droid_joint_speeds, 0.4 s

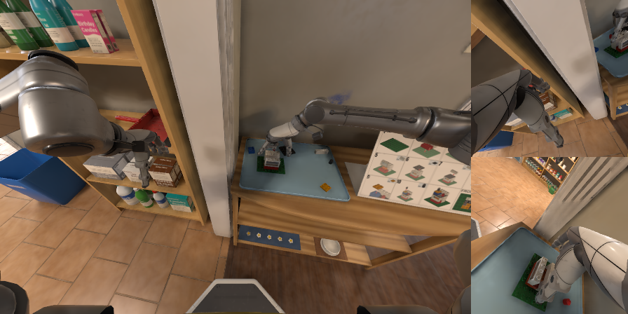R joints 74 65 -75 110 106 -47 -30, 609 -162 102, 1 0 -100, 14 99 0, 73, tips 9 -10 133, 16 113 134, 7 47 80, -11 43 71. L joints 58 75 -28 141 -107 98 -108, 432 225 230, 0 0 -100, -100 0 0, 104, tips 9 10 133, 25 -112 135, 6 -113 135, -11 -113 131. Torso joints 622. Base. Camera 136 0 563, 70 0 -71, 0 -100 0

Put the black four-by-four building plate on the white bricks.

[0.02, 0.03, 0.02, -0.02, 0.01, -0.02, 0.04, 0.40, 0.005, 0.027, 0.003, 0.001, -0.017, 0.003, 0.000, 0.000, 0.000, 0.000, 0.000, 0.000, 0.00, 0.00, 0.00, 0.00, 0.00, 0.00, 0.00, 0.00, 0.000, 0.000, 0.000, 0.000, 0.000, 0.000, 0.000, 0.000, 0.000, 0.000, 0.000, 0.000, 0.000, 0.000, 0.000, 0.000]
